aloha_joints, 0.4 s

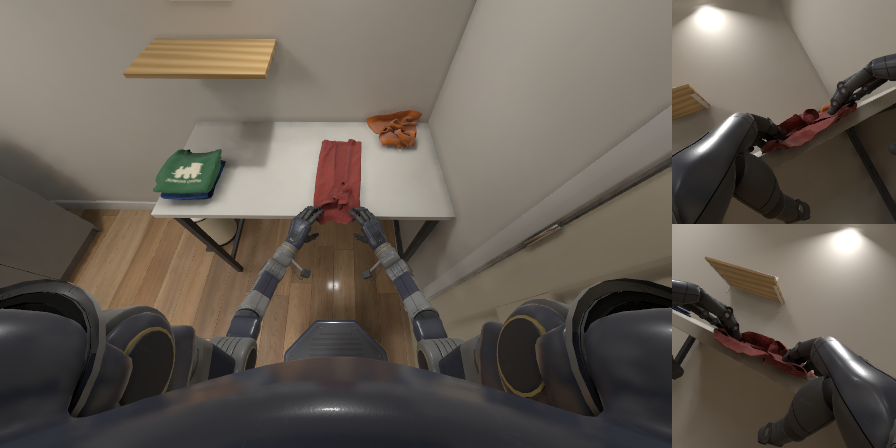R joints 19 4 -23 47 144 -50 -143, 514 -68 -25, 67 50 -55, 54 18 82, 85, tips 15 -3 125, 21 97 125, 4 98 125, -13 97 121, -28 97 106. L joints 7 4 -10 46 143 -51 -143, 517 66 -25, 67 -51 -55, -54 18 -82, 85, tips 15 3 124, 21 -97 125, 4 -98 125, -12 -98 122, -28 -97 106. Torso joints 631. Base. Head 0 60. Camera 99 0 695, 50 0 -87, 0 -100 0
[0.116, 0.073, -0.167, 0.804, 2.488, -0.882, -2.491, 0.88, 0.015, 0.003, 0.124, 0.021, -0.097, 0.125, 0.004, -0.098, 0.125, -0.012, -0.098, 0.122, -0.028, -0.097, 0.106, 0.331, 0.065, -0.399, 0.816, 2.512, -0.877, -2.498, 0.89, 0.015, -0.003, 0.125, 0.021, 0.097, 0.125, 0.004, 0.098, 0.125, -0.013, 0.097, 0.121, -0.028, 0.097, 0.106, 0.631, 0.000, 0.000, 0.000, -0.001, 1.046]

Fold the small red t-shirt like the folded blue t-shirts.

[0.121, 0.044, -0.163, 0.832, 2.477, -0.883, -2.486, 0.87, 0.015, 0.003, 0.124, 0.021, -0.096, 0.125, 0.004, -0.095, 0.126, -0.012, -0.096, 0.122, -0.028, -0.097, 0.106, 0.348, 0.026, -0.387, 0.851, 2.475, -0.883, -2.484, 0.86, 0.015, -0.002, 0.124, 0.021, 0.096, 0.125, 0.004, 0.094, 0.125, -0.012, 0.096, 0.122, -0.028, 0.097, 0.106, 0.630, 0.000, 0.000, 0.000, -0.003, 1.044]
